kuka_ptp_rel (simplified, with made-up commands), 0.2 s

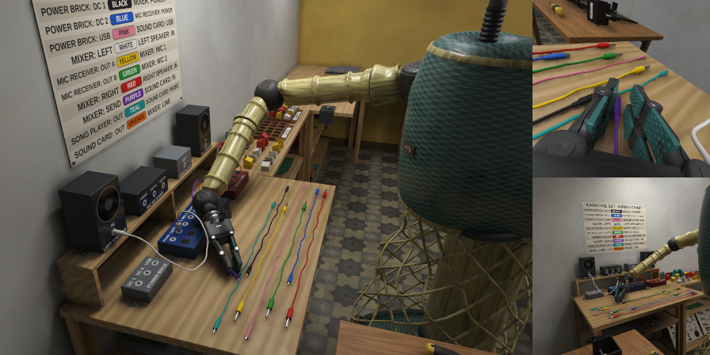R joints 79 35 67 89 -12 -45 70, 690 40 30, -28 88 -37, 95 30 0, 19. Torso joints 673. Base. Camera 741 909 762, -14 -87 -46, -99 15 2

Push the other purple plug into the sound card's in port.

PTP_REL {A1 -0.02, A2 -0.05, A3 -0.01, A4 -0.08, A5 0.03, A6 -0.04, A7 -0.01}
GRIP(19.3)
